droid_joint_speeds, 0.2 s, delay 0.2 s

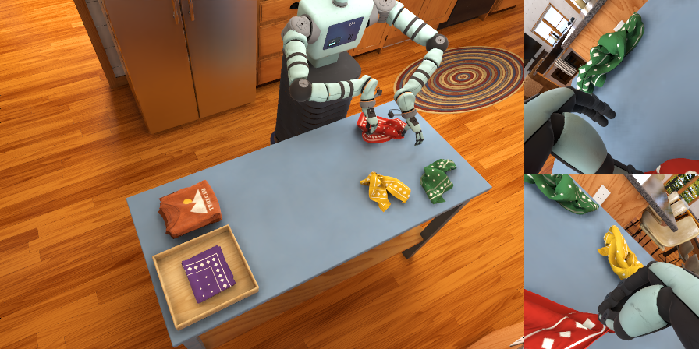R joints 74 43 -72 110 75 -107 127, 500 -85 949, 0 1 -100, 98 -18 -1, 0, tips 13 39 101, 17 45 104, 4 46 104. L joints 79 42 -95 91 53 -76 124, 576 133 861, 12 3 -99, -97 -20 -13, 65, tips 12 0 105, 18 -78 105, 3 -78 105. Torso joints 279. Base. Camera 1203 -996 2098, -50 27 -82, 45 89 3

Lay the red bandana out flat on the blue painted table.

[0.00, 0.00, 0.00, 0.00, 0.00, 0.00, 0.00, 1.00, 0.000, 0.000, 0.000, 0.000, 0.000, 0.000, 0.000, 0.000, 0.000, 0.00, -0.01, 0.00, 0.00, 0.00, -0.01, 0.01, 0.19, 0.000, 0.000, 0.000, 0.000, 0.000, 0.000, 0.000, 0.000, 0.000, 0.000, 0.000, 0.000, 0.00]
